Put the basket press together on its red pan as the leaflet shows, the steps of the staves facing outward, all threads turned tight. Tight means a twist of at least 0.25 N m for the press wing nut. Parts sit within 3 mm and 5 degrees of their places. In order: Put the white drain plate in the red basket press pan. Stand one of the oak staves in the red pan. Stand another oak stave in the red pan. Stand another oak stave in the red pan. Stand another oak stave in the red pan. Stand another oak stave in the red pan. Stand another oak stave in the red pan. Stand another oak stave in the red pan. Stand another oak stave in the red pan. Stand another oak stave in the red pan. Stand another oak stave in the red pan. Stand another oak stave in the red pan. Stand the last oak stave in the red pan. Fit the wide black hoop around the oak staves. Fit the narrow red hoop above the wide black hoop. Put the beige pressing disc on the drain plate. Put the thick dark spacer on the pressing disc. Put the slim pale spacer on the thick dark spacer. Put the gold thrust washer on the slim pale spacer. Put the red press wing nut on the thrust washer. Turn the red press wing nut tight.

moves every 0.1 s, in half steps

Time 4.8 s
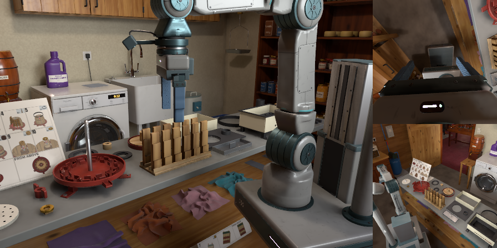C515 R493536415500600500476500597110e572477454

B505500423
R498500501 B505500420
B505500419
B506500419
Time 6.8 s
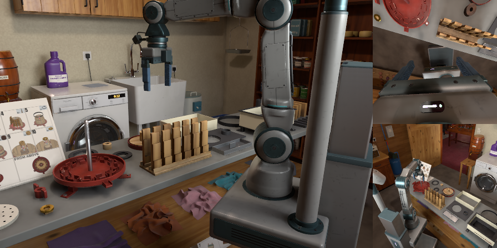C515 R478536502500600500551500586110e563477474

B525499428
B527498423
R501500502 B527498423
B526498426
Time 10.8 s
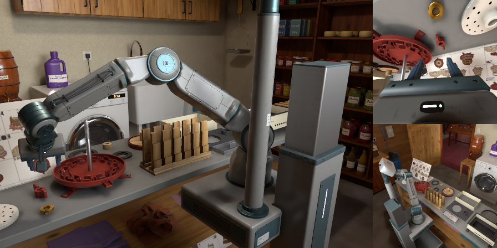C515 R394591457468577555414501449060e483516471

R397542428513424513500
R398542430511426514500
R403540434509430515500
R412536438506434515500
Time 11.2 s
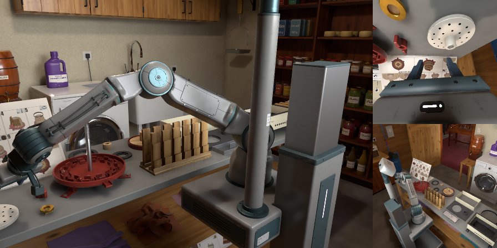C515 R375599443439570538447500415060e478525466

R432528452504448511500
R451518468502464511500
R472508484500480507500
R489500497499492503500
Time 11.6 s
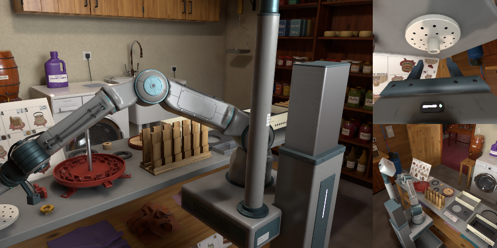C515 R363604435426564520474500403060e475531466

hold
hold
hold
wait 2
R499498503
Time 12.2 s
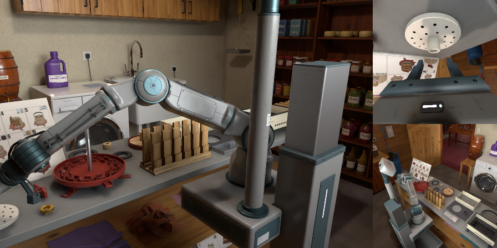C515 R363604435426564520474500403060e475531467

hold
R501498502
hold
R501500502
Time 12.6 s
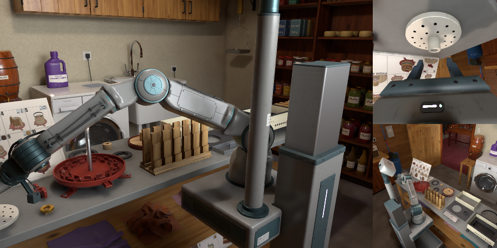C515 R363604435426564520474500403060e475530467

R500502500
R502508499
R503516498498500501500
R503532498
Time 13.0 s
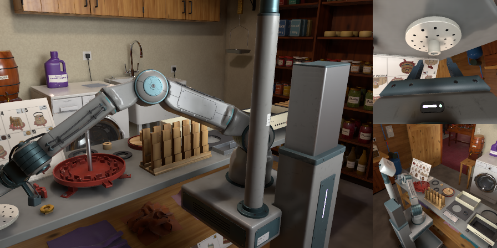C515 R364606435426564519474499403060e475531467

R502544499
R500542500
R502532499
R502518499
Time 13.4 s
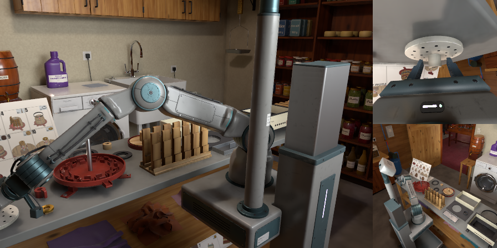C515 R364615435426564519474499403060e473535465

R500508500
hold
hold
R500500500500500500460
R500500500500500500460
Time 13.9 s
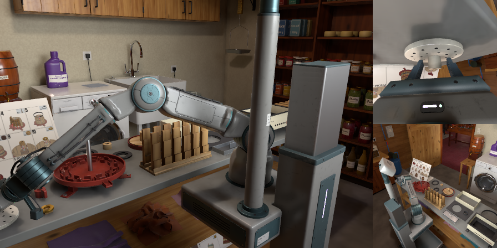C515 R364615435426564519474499403053e473536465

R500500500500500500460
R500500500500500500471
R501498502
R501488502
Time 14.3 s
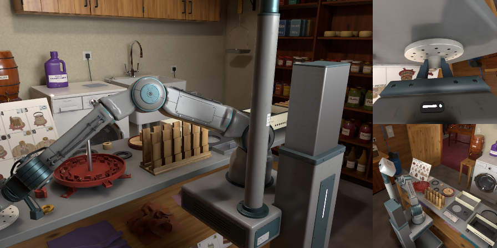C515 R364615435426564519474499403030e473536465

R501474502
R503452501
R504430502
R509410511
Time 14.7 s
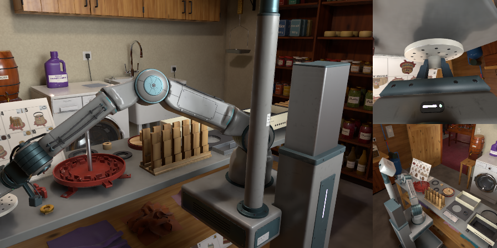C515 R364603436426564519474499403030e475530466

R519398524500502500500
R532400542500512500500
R542410556500524500500
R550422566499528498500
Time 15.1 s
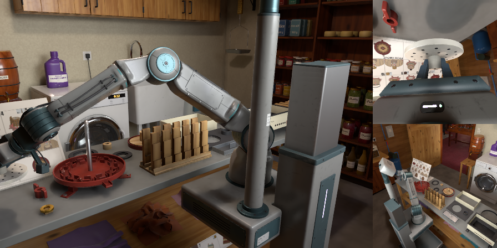C515 R372583445428564527463499407030e483516471

R557428573499528498500
R559430577500528500500
R559432577502528499500
R559432577502528499500e548452530
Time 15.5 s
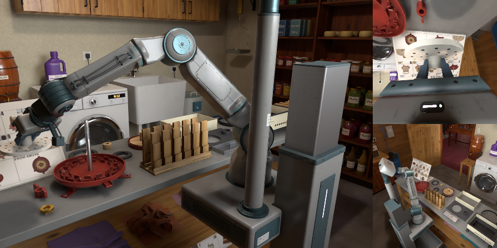C515 R383570459434565539448499415030e494502477

R559434577500526500500
R555438570500524500500
R549446559500522500500
R535460544500518500500
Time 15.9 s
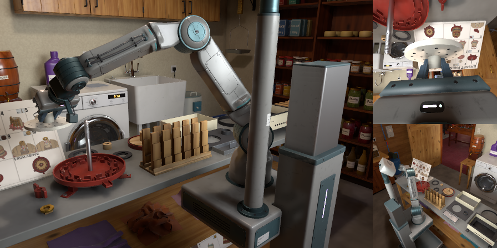C515 R396555475443564551433499426030e505493482

R524474532500512500500
R513486518
R507492508502502499500
hold
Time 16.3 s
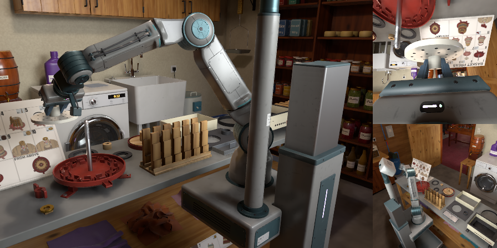C515 R398552479445565553430499429030e508491483

R499500498500502500500
hold
R500498500
R502498503
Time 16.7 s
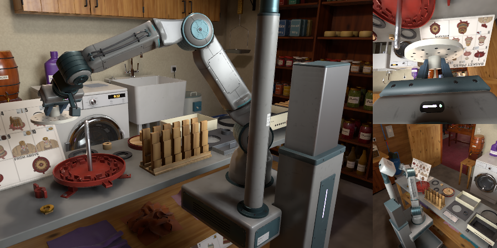C515 R398552479446565554429499429030e507492483

R509498511
R517500520
R532500539
R544502555
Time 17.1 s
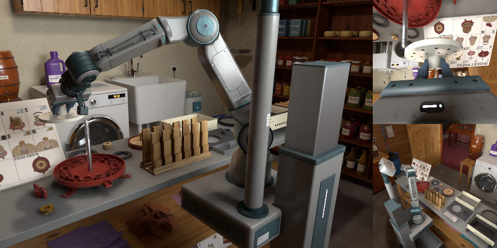C515 R402553483446564554429499429030e511489485

R552500564501500502500
R553502566
R545506557
R535510544
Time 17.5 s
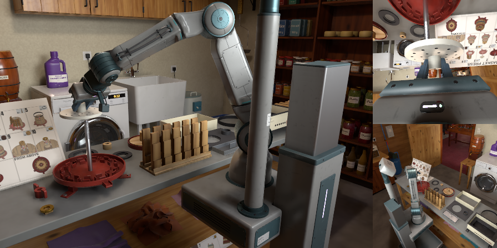C515 R413554498445564554429499429030e523483488

R519522524
R508532509
R501532502
R502528499
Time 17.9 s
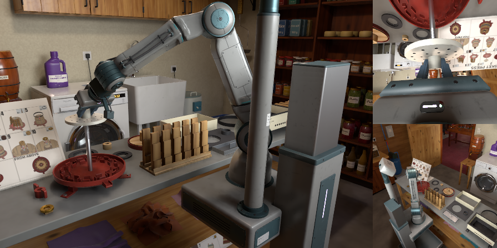C515 R415560500445564554429499429030e523483489

R500526500
R500532500
R500546500
R500562500
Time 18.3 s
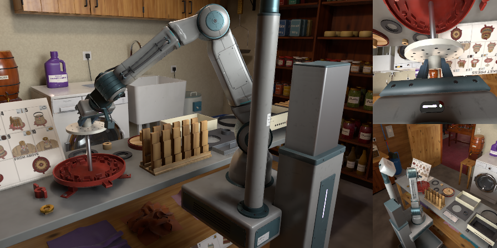C515 R415567500445564554429499429030e520485489

R500572500
R502574499
R500574500501500502500
R500574500
